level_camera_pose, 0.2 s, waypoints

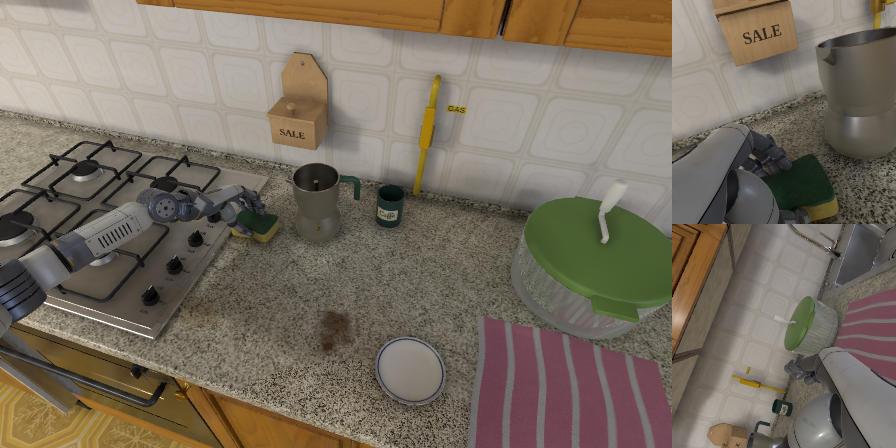R 129 384 61, -34 -17 92, 90 22 37, 96, tips 15 -12 123, 21 106 124, 4 106 125, -13 107 122, -28 104 102. L -193 618 633, 50 87 5, -36 26 -90, 44, tips 17 -16 125, 21 -74 125, 4 -77 126, -13 -75 122, -28 -73 109. Camera 649, -1 71 71, 100 1 0
R532596265466483592590522537096t500500500i500500500m500500500r500500500l500500500 L452654408550587505464526410044t500500500i500500500m500500500r500500500l500500500

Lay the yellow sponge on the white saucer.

L451655404549587505464525410029t498494500m500501499r500502500l501501500
